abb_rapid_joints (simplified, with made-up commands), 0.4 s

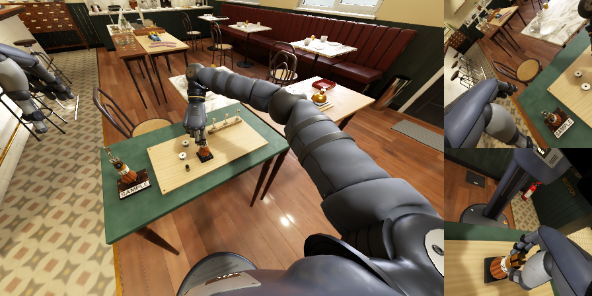R joints 90 14 -88 55 123 -108 -113, 538 -74 940, 0 0 -100, -94 34 1, 20, tips 15 26 124, 25 61 126, 6 62 124, -10 40 60, -21 39 54. L joints 116 55 -73 115 87 -100 59, 468 217 1173, 0 0 -100, -100 0 0, 96, tips 15 12 123, 21 -106 124, 4 -106 125, -13 -107 122, -28 -104 102. Torso joints 627. Base. Camera 125 -23 1337, 64 -20 -74, -30 -95 0
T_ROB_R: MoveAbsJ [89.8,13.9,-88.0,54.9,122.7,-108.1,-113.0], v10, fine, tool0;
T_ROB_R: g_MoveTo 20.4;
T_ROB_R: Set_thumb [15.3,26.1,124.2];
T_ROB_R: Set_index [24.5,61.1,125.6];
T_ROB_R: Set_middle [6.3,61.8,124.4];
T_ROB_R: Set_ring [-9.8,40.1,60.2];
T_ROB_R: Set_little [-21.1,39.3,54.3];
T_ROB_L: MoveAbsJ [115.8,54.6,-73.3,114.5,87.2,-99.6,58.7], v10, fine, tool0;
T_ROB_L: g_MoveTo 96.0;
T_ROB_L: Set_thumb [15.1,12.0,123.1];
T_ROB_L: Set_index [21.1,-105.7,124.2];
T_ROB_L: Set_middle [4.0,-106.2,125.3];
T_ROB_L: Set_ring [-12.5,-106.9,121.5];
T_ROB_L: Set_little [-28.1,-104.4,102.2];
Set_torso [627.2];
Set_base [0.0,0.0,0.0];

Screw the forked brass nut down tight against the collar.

T_ROB_R: MoveAbsJ [89.2,24.8,-87.1,68.3,125.5,-89.1,-85.4], v150, fine, tool0;
T_ROB_R: g_MoveTo 5.2;
T_ROB_R: Set_thumb [16.3,37.7,121.7];
T_ROB_R: Set_index [22.2,53.4,123.1];
T_ROB_R: Set_middle [6.3,58.1,122.8];
T_ROB_R: Set_ring [-10.2,40.6,57.6];
T_ROB_R: Set_little [-21.1,40.3,52.2];
T_ROB_L: MoveAbsJ [115.9,54.4,-73.2,114.3,87.3,-99.7,58.7], v10, fine, tool0;
Set_torso [626.0];
